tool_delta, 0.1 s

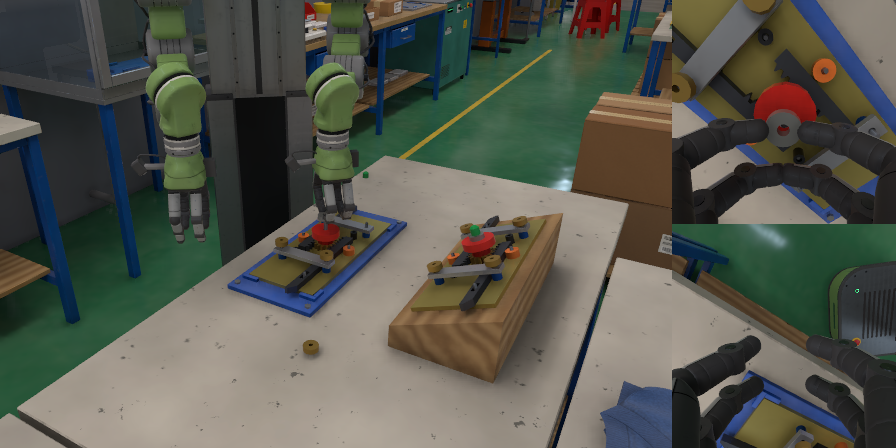R -260 498 963, 0 100 0, -7 0 100, 34, tips 19 -25 147, 18 25 147, -18 26 147, -18 -25 147. L -4 516 1047, 0 100 0, -26 0 96, 19, tips 18 16 131, 18 -18 131, -18 -6 131, -18 5 131. Base. Camera 598, 0 45 89, 100 0 0

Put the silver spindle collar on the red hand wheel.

R500500500500500500501t500500500i500500500m500500500r500500500 L498500502500500500485t500492496i498514493m500511493r500488493 B500500500
